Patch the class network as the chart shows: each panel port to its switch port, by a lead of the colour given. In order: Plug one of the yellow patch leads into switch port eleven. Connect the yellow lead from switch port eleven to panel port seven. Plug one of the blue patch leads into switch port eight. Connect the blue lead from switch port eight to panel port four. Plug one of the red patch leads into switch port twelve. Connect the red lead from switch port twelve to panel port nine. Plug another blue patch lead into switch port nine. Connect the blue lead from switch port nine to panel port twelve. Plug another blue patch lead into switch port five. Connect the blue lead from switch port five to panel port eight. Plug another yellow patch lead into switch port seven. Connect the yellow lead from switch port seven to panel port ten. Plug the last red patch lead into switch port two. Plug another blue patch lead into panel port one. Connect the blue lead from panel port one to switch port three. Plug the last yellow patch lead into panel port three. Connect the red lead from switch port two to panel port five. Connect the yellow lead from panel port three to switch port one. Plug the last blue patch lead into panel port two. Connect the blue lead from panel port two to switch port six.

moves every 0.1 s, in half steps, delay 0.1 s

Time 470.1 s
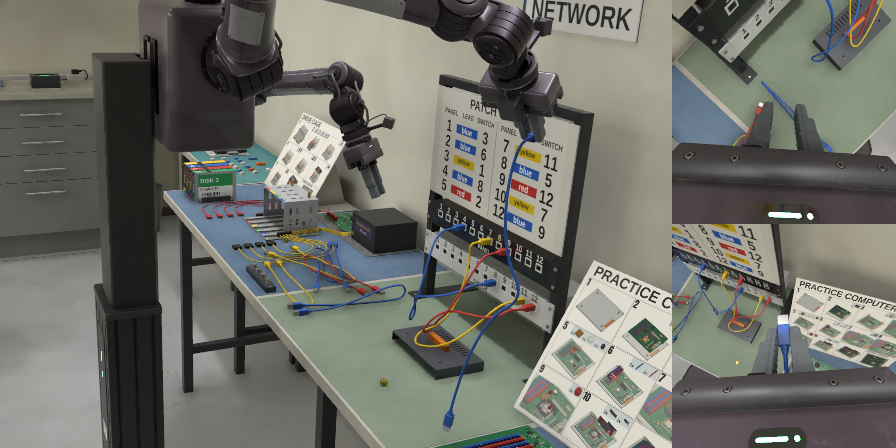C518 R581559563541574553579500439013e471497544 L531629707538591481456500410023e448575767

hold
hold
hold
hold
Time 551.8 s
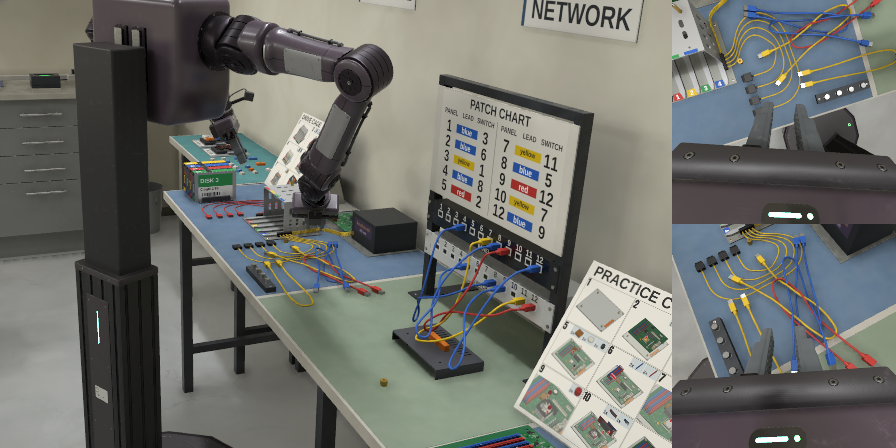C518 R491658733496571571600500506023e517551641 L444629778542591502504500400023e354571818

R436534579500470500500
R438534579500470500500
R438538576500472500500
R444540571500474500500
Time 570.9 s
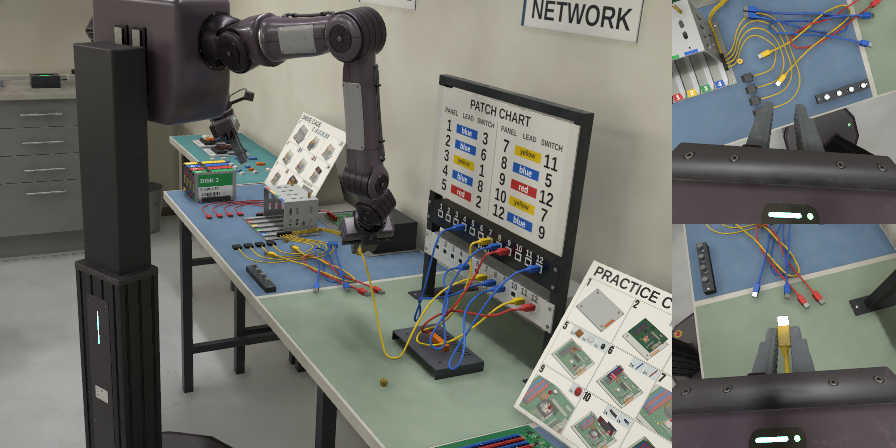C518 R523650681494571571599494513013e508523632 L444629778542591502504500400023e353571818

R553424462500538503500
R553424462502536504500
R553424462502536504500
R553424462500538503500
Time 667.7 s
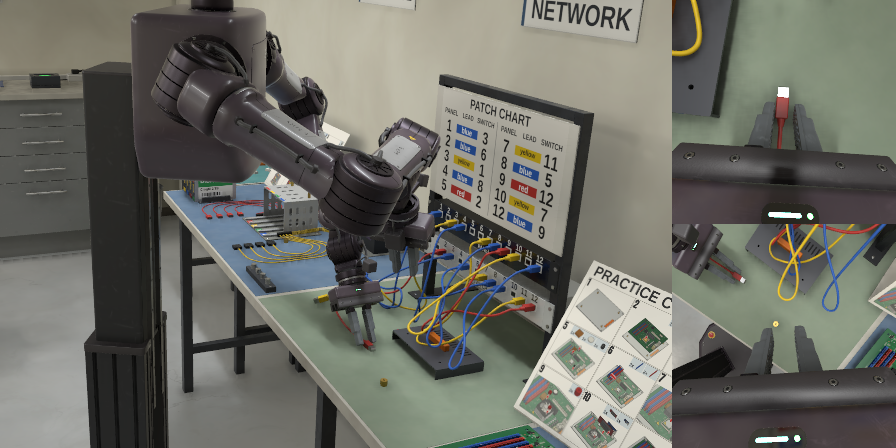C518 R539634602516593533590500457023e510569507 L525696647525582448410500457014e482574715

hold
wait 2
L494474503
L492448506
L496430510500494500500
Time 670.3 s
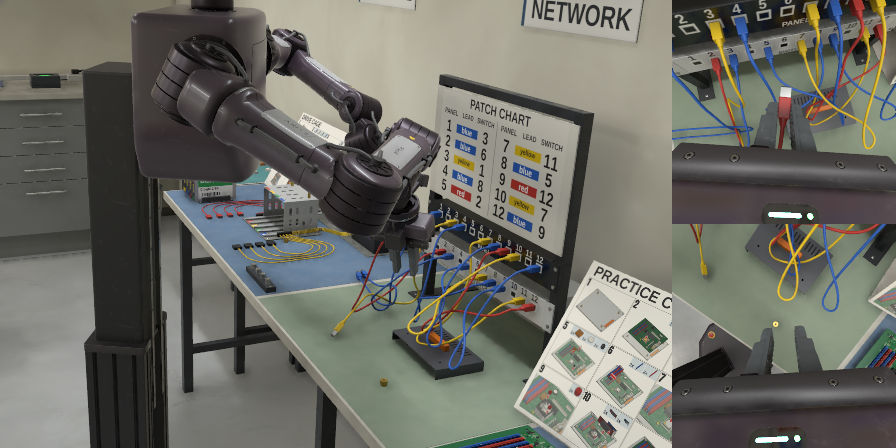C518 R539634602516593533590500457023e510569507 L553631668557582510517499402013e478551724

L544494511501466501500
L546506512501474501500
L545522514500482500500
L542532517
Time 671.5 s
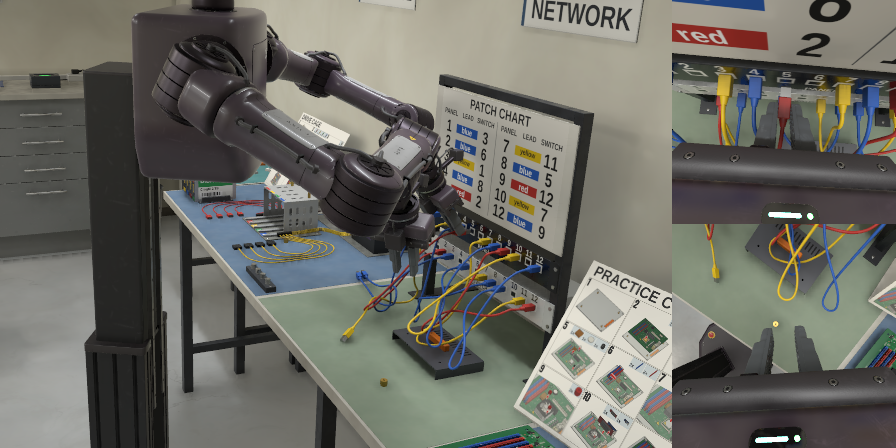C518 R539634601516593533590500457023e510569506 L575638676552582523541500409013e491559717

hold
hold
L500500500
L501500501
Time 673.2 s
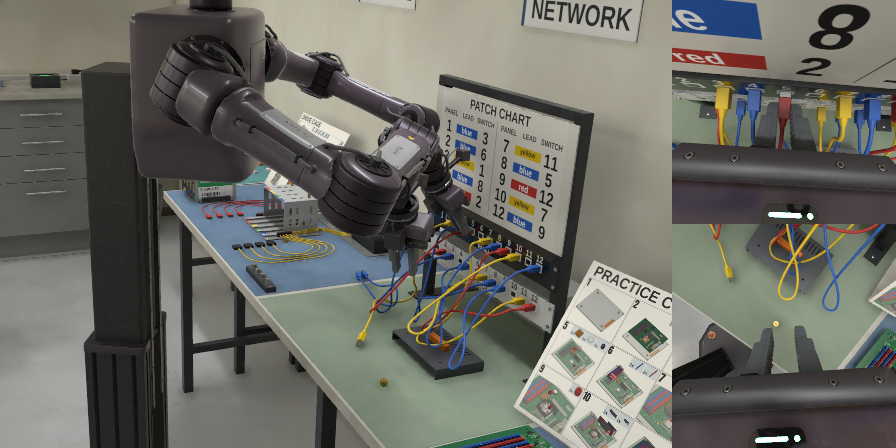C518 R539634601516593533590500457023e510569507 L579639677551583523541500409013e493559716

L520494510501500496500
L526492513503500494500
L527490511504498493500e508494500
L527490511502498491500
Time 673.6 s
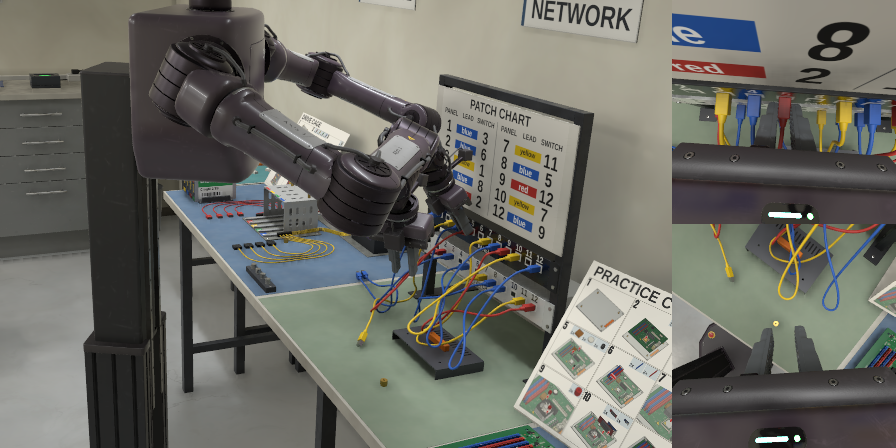C518 R539634601517593534590500457023e510569507 L580639678551583523540501408013e494559715

L525490512
L517492508501498493500
L507496504500498494500
L500498500
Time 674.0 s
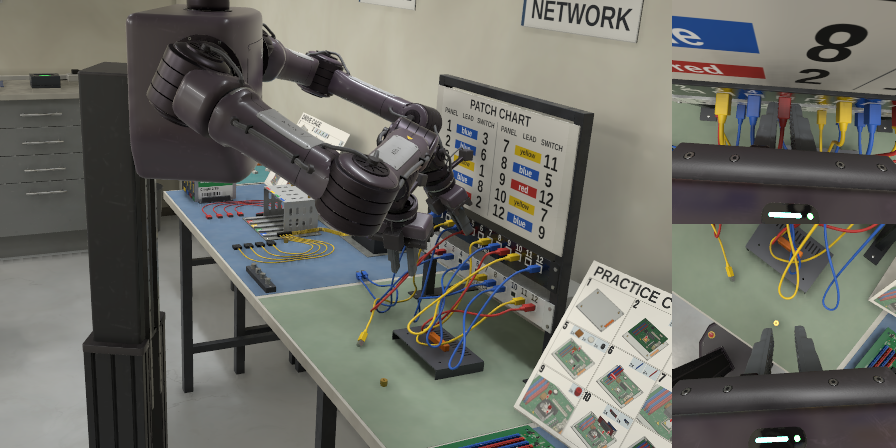C518 R539634601516593534590500457023e510569507 L580639678551583523541501409013e494559715

L494498497500500497500
L494498497
hold
hold
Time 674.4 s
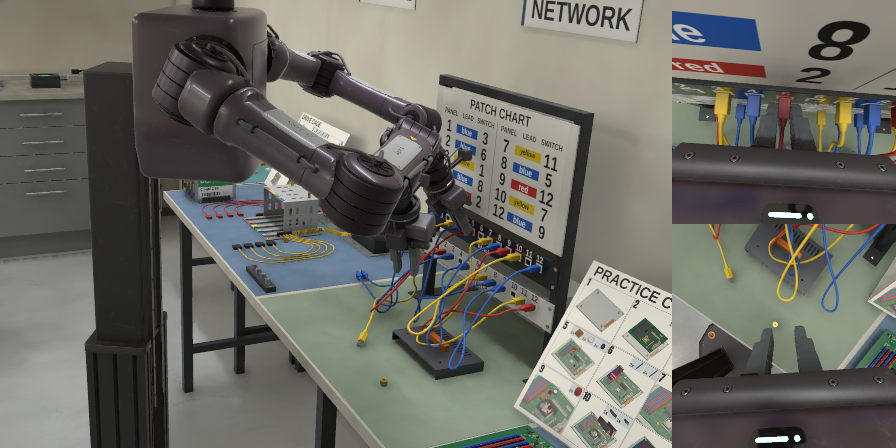C518 R540634602516593533590500457023e510569507 L580639678552582523541500409013e493559716

L494498497500500500510
hold
hold
hold
hold
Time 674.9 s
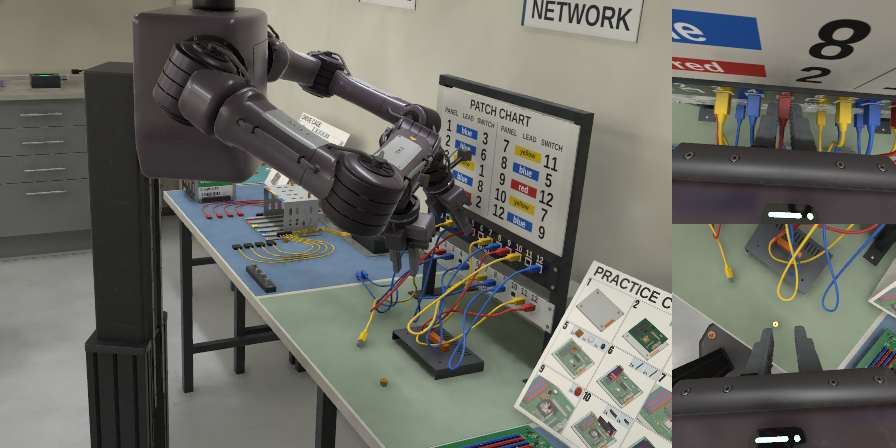C518 R539634602516593533590500457023e510569506 L580639678552582523541500409014e493559716

hold
L491490495
L478478488
L461466483
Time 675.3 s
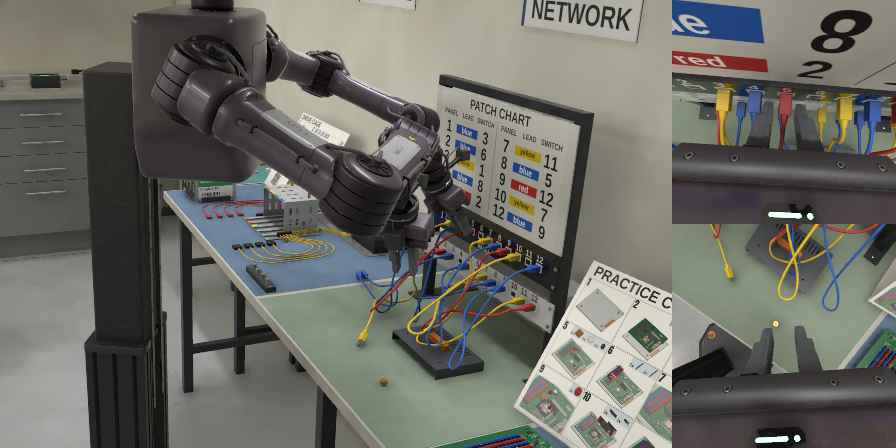C518 R539634601516593533590500457023e510569506 L578638677552583523541500409023e492558717

L447458476
L436458472501502501500
L432464468501506501500
L438476470501514501500
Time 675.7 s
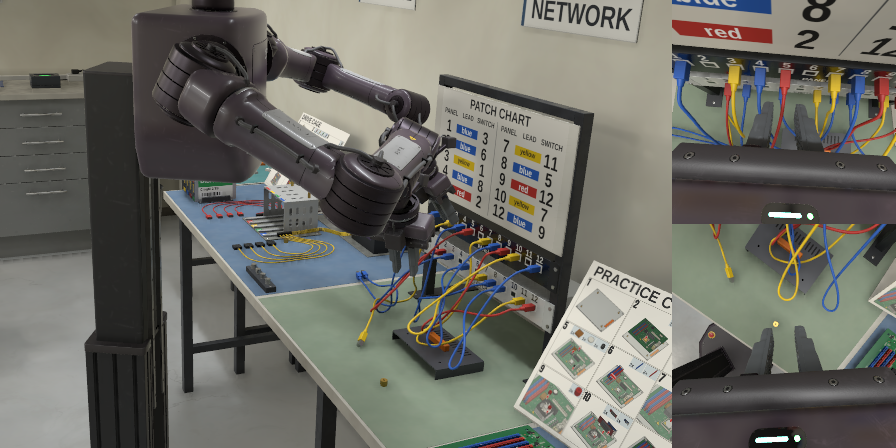C518 R539634602516593533590500457023e510569506 L566629672552583522539500408023e489556719

L449492475503524503500
L459506479504530504500
L464510480506534505500
L464510480504536504500
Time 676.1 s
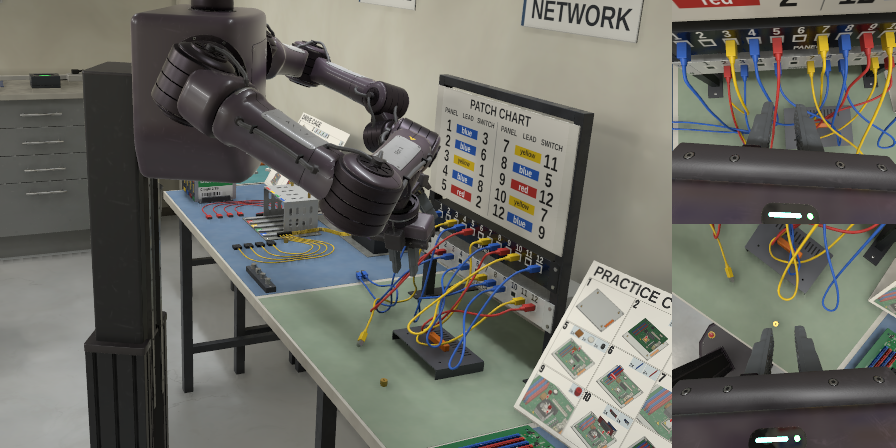C518 R539634602516593533590500457023e510569507 L556628667554583514521503402023e482553723

L464512480504536504500
L464512480504536504500
L464512480506536503500
L465512482506536503500
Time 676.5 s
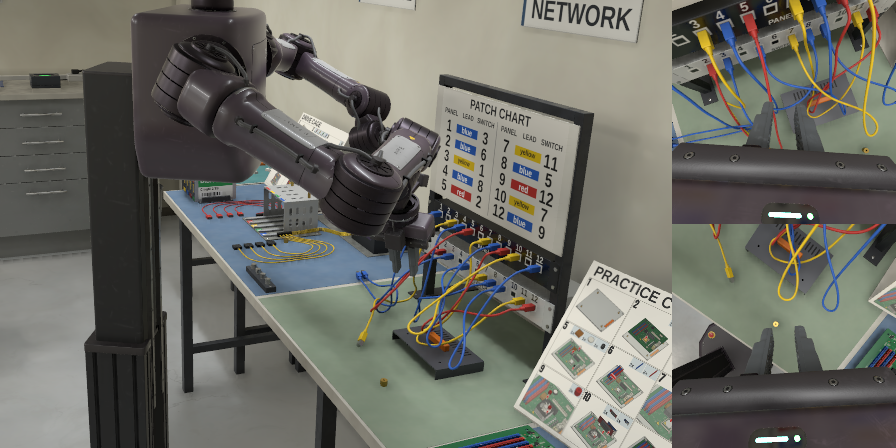C518 R539634602516593533590500457023e510569507 L549631663553585502493507400023e474549726

L465512482506536503500
L467512480506536503500
L464512480507536501500
L465510482506536500500
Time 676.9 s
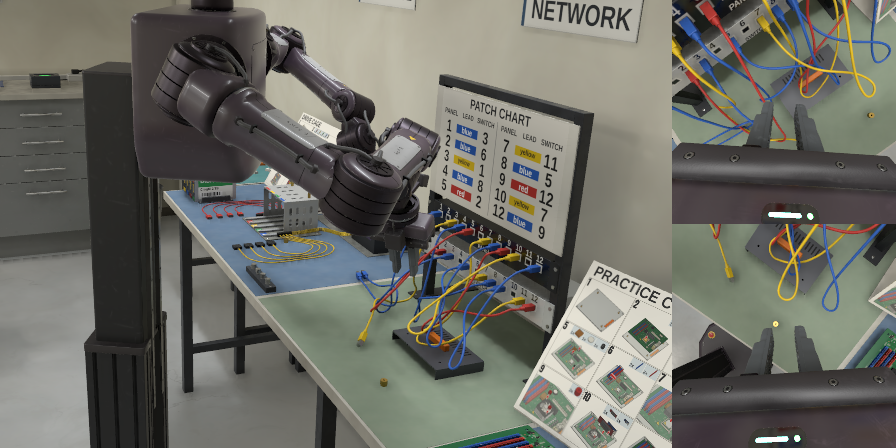C518 R539634602516593533590500457023e510569507 L541634659551586492466511407023e468546727

L465512482506536500500
L465512482506536500500
L465512479506536500500
L467514483507536498500
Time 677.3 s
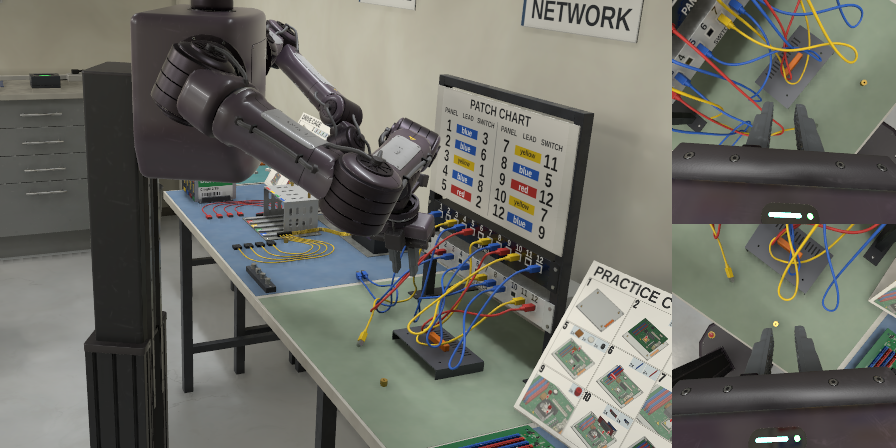C518 R539634602516593533590500457023e510569507 L534637655547586482442515420023e465543728

L473516489507536498500
L480518492510536498500
L486522498511534497500
L490524502510534495500
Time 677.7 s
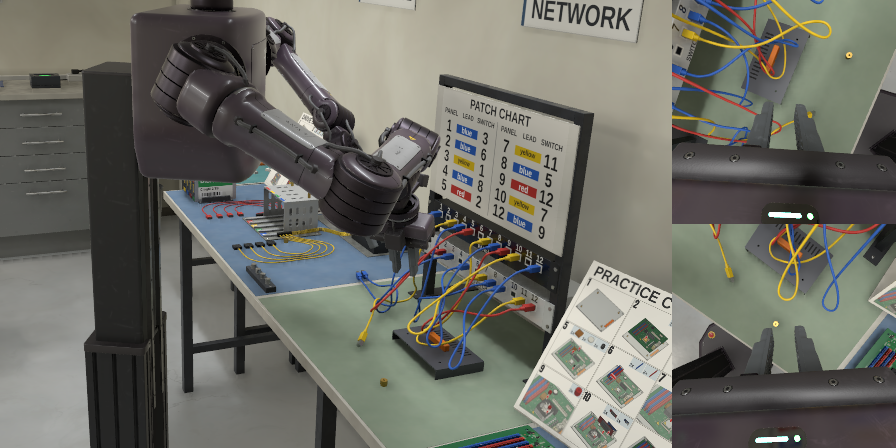C518 R539634602516593533590500457023e510569507 L529641653542587475422520440023e464543728

L489526503508536494500
L489526503510536492500
L489524503510534492500
L489524503508534491500
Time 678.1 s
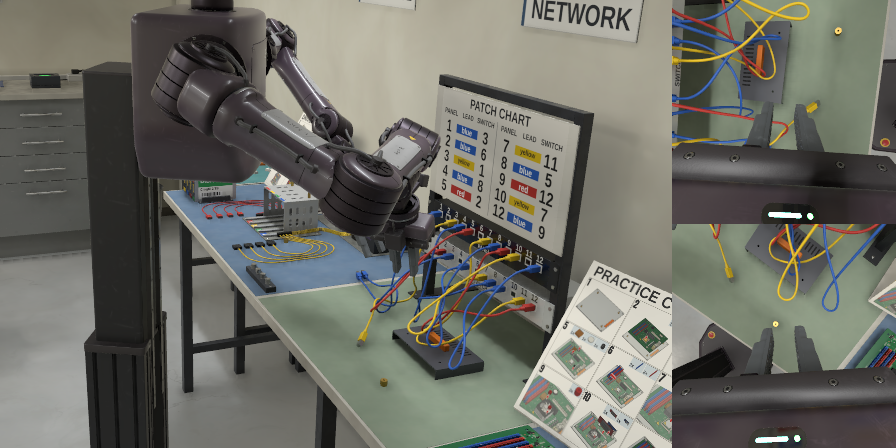C518 R539634602516593533590500457023e510569507 L527647654539587470410528465023e464544728

L492524503508534491500
L490526502508534491500
L490526502507534490500
L489524503505534491500
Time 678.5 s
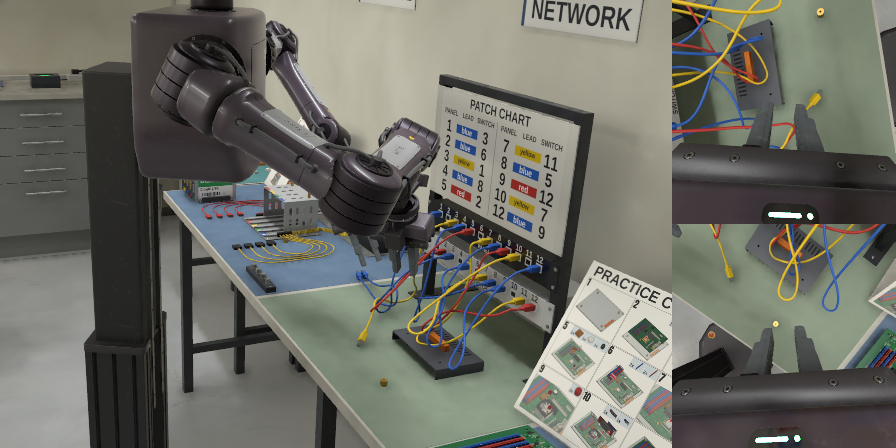C518 R539634602516593533590500457023e510569507 L525653655536587465407535492023e465546727

L489524503505534491500
L492526503505534488500
L492526503502534489500
L489524503502534489500
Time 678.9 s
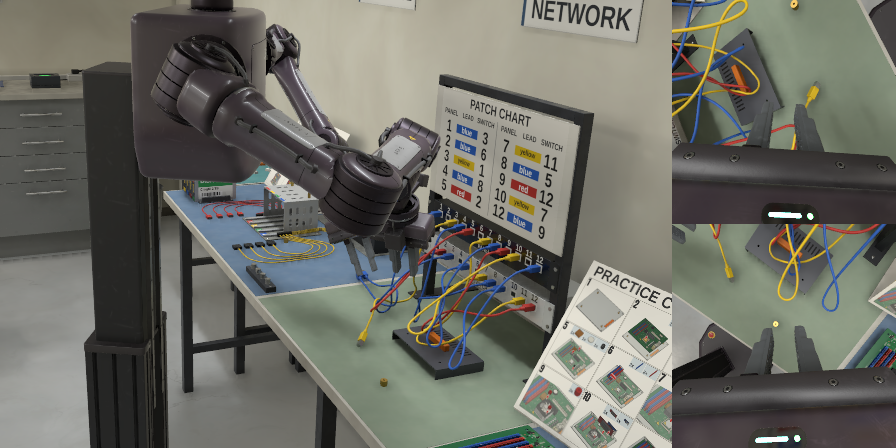C518 R539634602516593533590500457023e510569507 L524659656532585459411542517023e466548727

L489524503502534489500
L490526502501534490500
L490526502501534490500
L492528500501530490500
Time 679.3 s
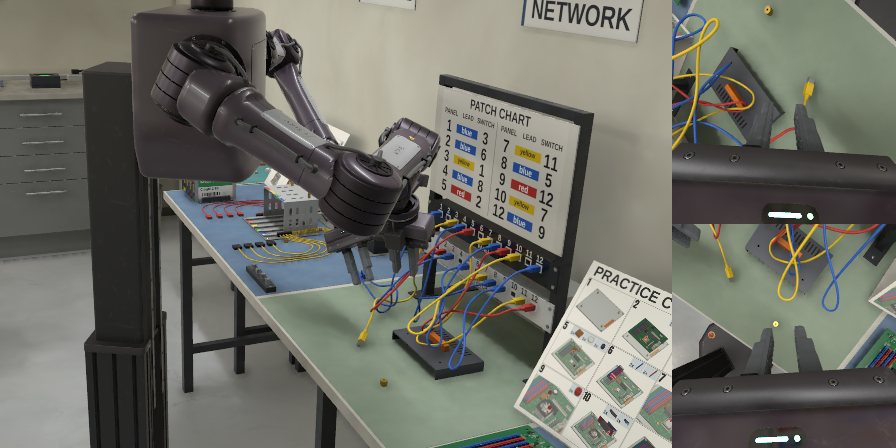C518 R539634602516593533590500457023e510569506 L522665657527583452423549540023e468551727

L494534497500524492500e522520493
L498542493498518493500
L504550487
L501548484500502500500
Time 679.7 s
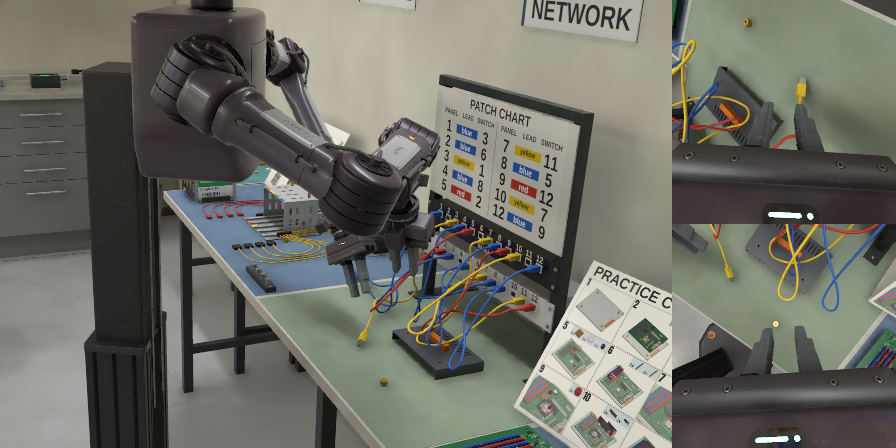C518 R539634602516593533590500457023e510569506 L522674656524581446434554552023e473557724

L504534487
L501520493
hold
hold
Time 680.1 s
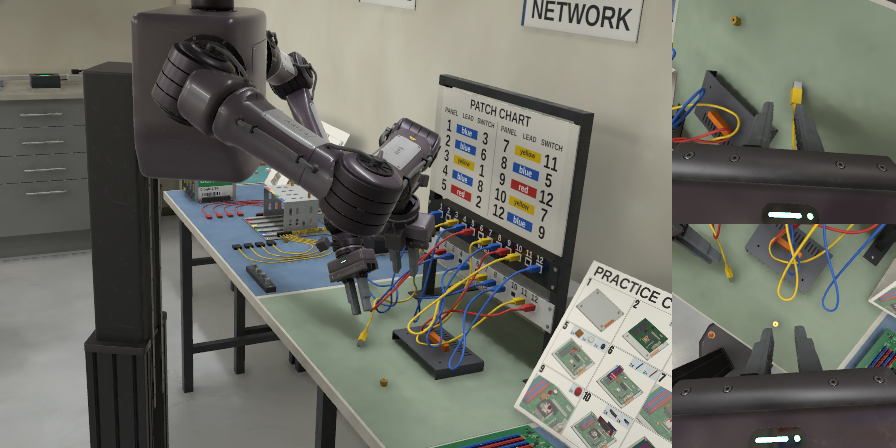C518 R539634601516593533590500457023e510569506 L522681654523581446434554552023e476562722

hold
L495518487503504494500
L492536479504506490500
L492542482504504493500
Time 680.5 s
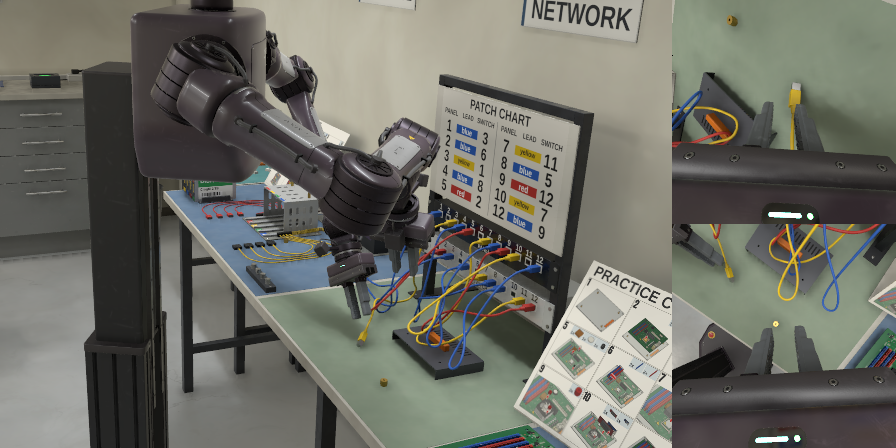C518 R539634602516593533590500457023e510569506 L522685652525581447437555554023e477565721

L498538490503502494500
L500530494
L501520499501500499500
L500510500
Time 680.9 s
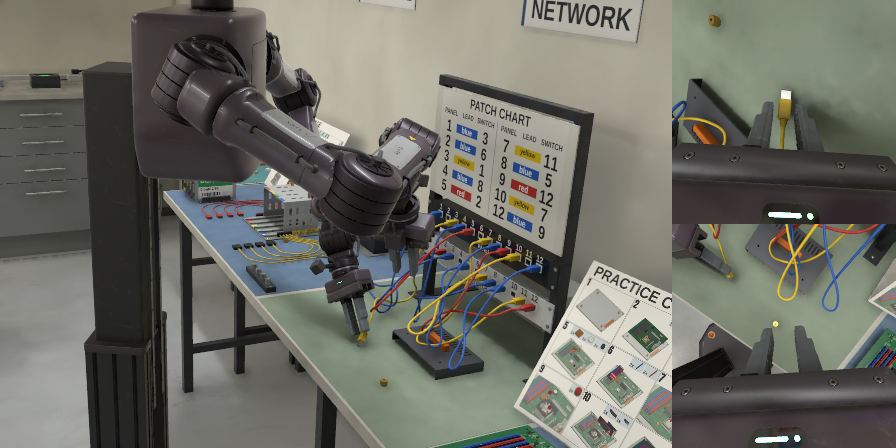C518 R539634602516593533590500457023e510569507 L522692651526581448439556556023e479571718

hold
hold
L499498499500500500477
hold
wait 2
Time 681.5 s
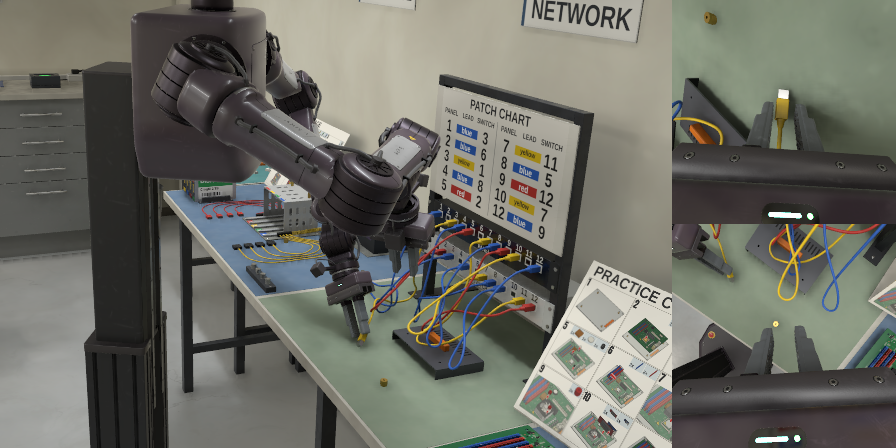C518 R539634602516593533590500457023e510569507 L522693651526581448439556556014e479571718

hold
hold
hold
hold
L493474505
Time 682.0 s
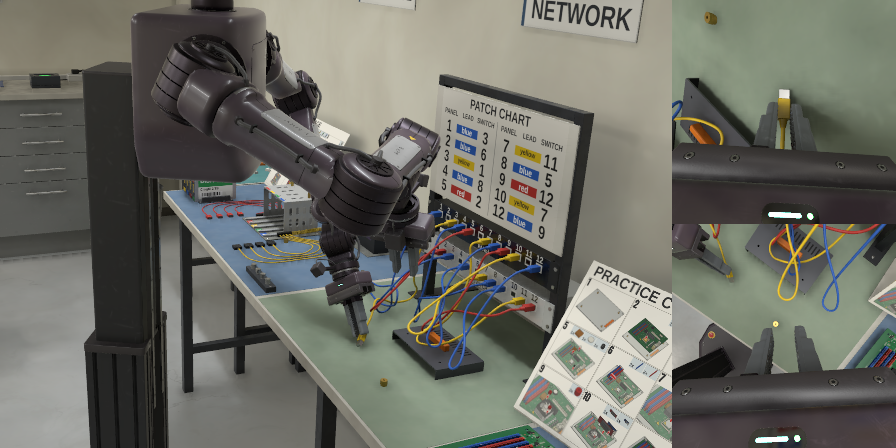C518 R539634602516593533590500457023e510569507 L522693651526581448439556556013e479571718

L491450513
L489442517501496501500
L488446516500490506500
L489456515499480510500
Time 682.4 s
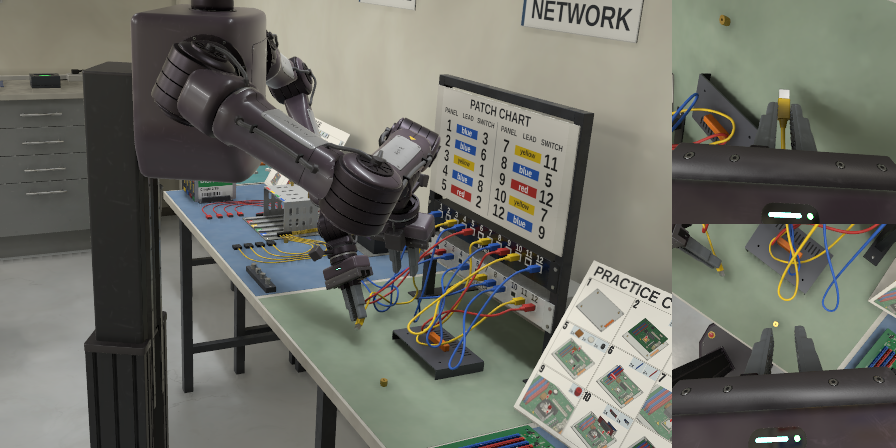C518 R539634602516593533590500457023e510569507 L520681655527582449435554554013e474561723

L492468512499472513500
L491474510498470514500
L489476512498470514500
L488478513496468516500
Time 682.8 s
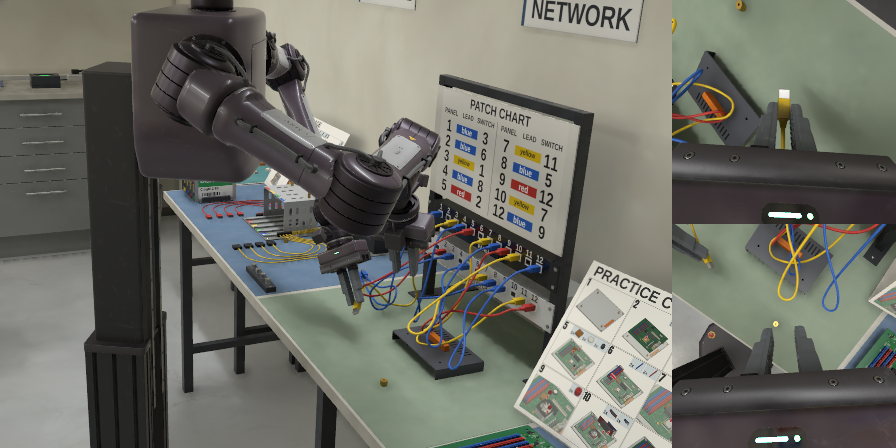C518 R539634602516593533590500457023e510569506 L518675658529584454420547537013e470556725

L489476512496466516500
L489476512495466514500
L488478510492468515500
L488478510491468513500
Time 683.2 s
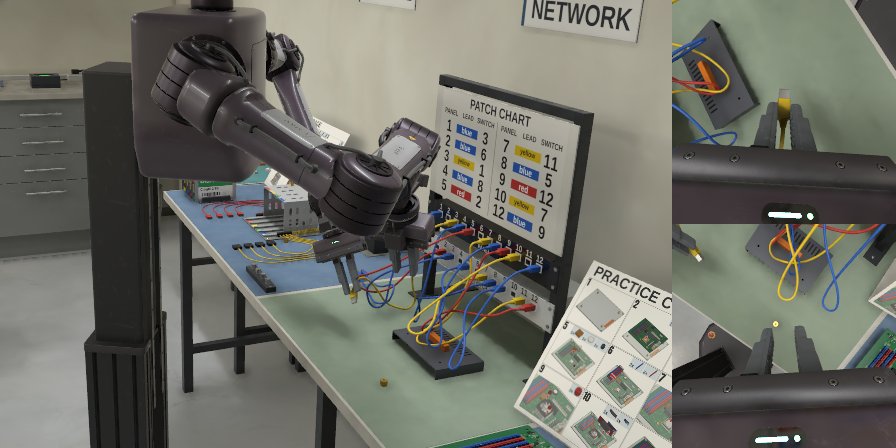C518 R539634602516593533590500457023e510569506 L516670661530586458408538512013e467551727

L488476513491466513500
L488476513489466512500
L489476512488466510500
L491478516489466509500
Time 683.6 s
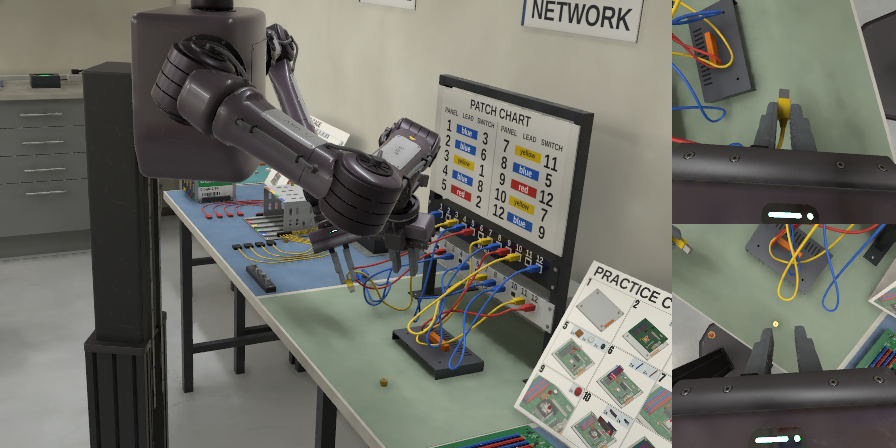C518 R539634602516593533590500457023e510569506 L514665664533585460405529484013e463545728

L491480519489466509500
L493484523489466506500
L493484526490466505500
L494484527489466503500
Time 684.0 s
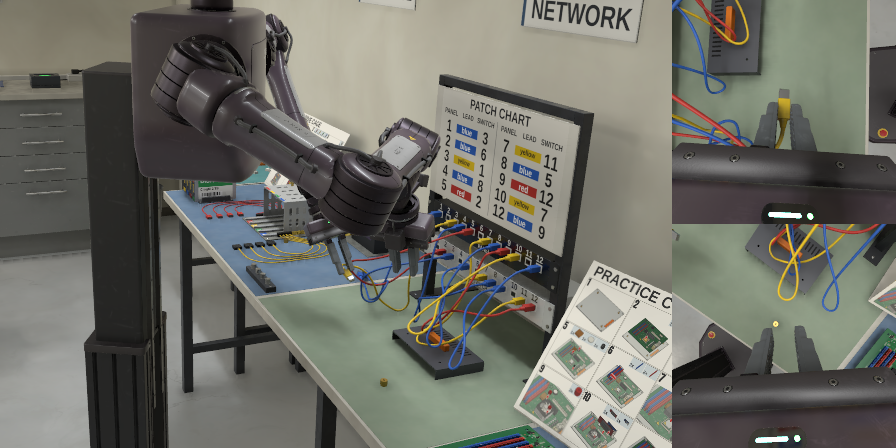C518 R539634602516593533590500457023e510569506 L513662669538584462412521458013e460539728

L494486527489466503500
L493486526489466503500
L493484526490466502500e482486499
L494484527489464501500
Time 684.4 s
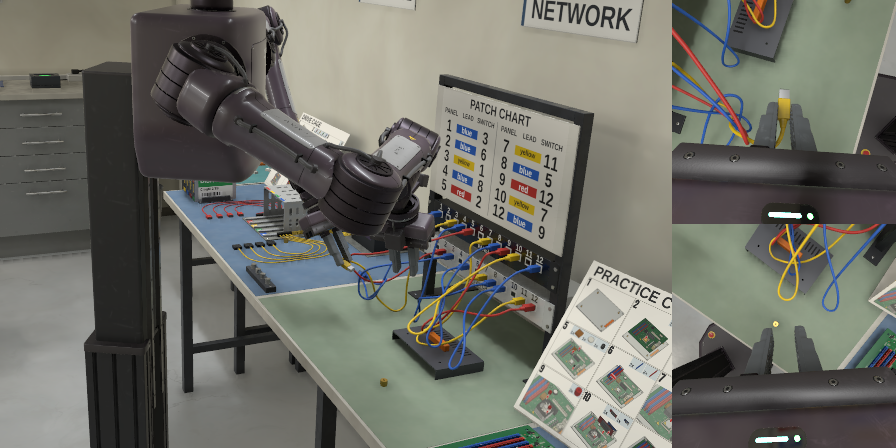C518 R539634602516593533590500457023e510569506 L512659676546582466426515435013e456535728

L494484527487464499500
L491486527490466499500
L494486527490466499500
L493486526489464498500
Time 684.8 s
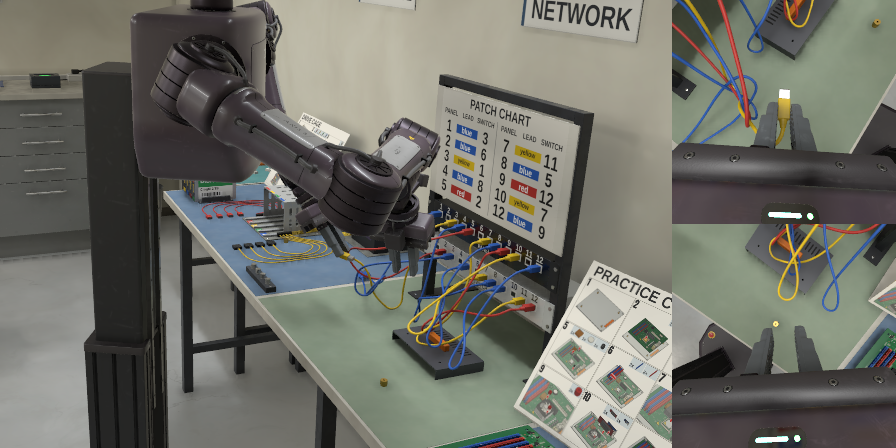C518 R539634602516593533590500457023e510569506 L511656682555579473446508416013e454532728

L493484526490464496500
L493484526490464496500
L496486526490464496500
L504486525491464495500
